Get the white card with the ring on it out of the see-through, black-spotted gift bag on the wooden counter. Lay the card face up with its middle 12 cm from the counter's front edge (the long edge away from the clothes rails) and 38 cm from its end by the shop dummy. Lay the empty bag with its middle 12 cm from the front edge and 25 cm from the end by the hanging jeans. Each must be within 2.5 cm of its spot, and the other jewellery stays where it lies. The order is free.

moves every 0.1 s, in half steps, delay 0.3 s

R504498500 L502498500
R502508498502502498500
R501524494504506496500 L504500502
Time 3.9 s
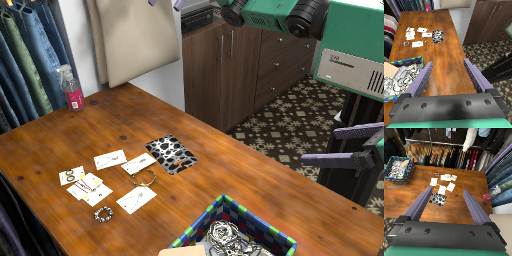C537 R480557453450564442426503567080e535579518 L552589356455560566578491562080e646579340

R498548486505514491500
R495570476508520485496
R495584472512524482500 L502498500
R495592470512526480500
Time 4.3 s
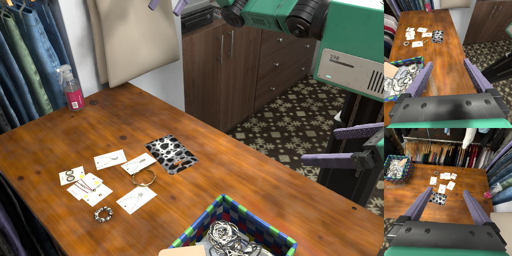C537 R480561452450566444428504570080e536579518 L552589356455560566578491562080e646579340

R496594470512526480500
R496592470512526480500
R497590472512526480500
R497592472512526480496
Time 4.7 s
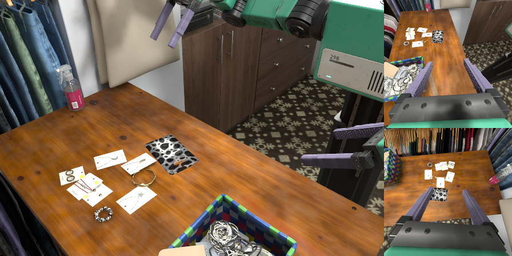C537 R478580445451577460443507582076e536579518 L552589356455560566578491562080e646579340

R497592472510526483500
R498590470510524483500
R499588474508520485500
R499584478507516487500
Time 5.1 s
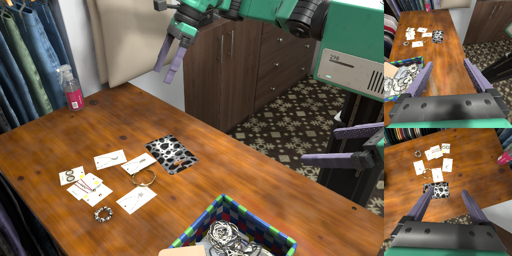C537 R477601439456587477462506592072e532575515 L552589356455560566578491562080e646579340

R500582480505514489500
R500578482503510492500e479468460
R500564486504508496500
R499542490502506498500
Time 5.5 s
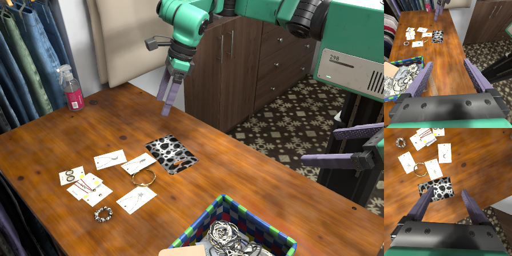C537 R476620433464593489476503597072e526568508 L552589356455560566578491562080e646579340

R502524496
R502508500
hold
hold
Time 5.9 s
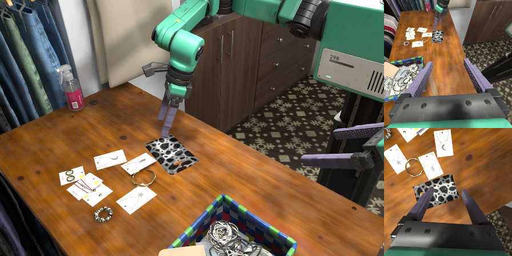C537 R475633430467594493482501598072e522563501 L552589356455560566578491562080e646579340

R502496500
hold
R502496500
R504494500
hold
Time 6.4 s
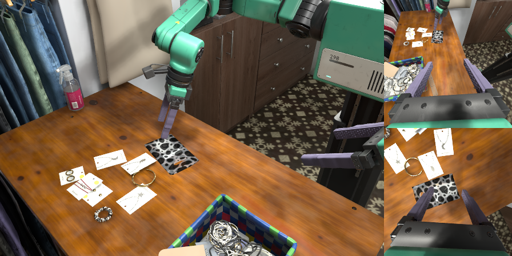C537 R475634431467594493482501598072e521563501 L552589356455560566578491562080e646579340

hold
R502500502
R498506500
R492514499500502500500
